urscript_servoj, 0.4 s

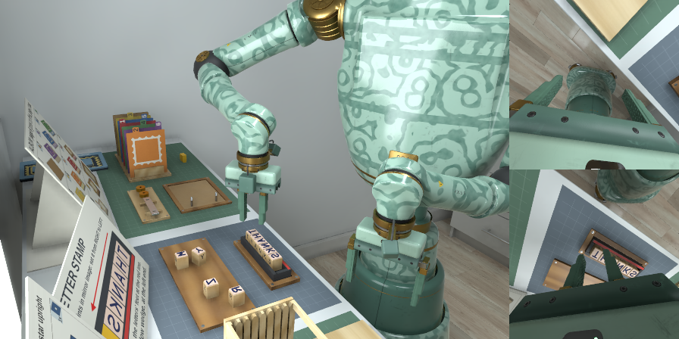R joints 40 59 -70 121 82 -95 -105, 324 -259 858, 0 1 -100, -24 97 1, 33. L joints 12 -3 -35 98 53 -136 86, 345 42 819, 0 0 -100, 0 -100 0, 110. Torso joints 398. Base. Camera 1010 177 1315, -78 -49 -39, -54 84 2
servoj([0.7056, 1.0243, -1.2241, 2.1041, 1.4343, -1.6578, -1.8330]) # right
rq_move(178) # right
servoj([0.2137, -0.0565, -0.6109, 1.7143, 0.9208, -2.3655, 1.5079]) # left
rq_move(0) # left
set_torso([0.398])
set_base([0.000, 0.000, 0.0000])

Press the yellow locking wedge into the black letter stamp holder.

servoj([0.5227, 1.4019, -1.1662, 2.2240, 1.3558, -1.3287, -1.3420]) # right
set_base([0.000, 0.000, 0.0001])
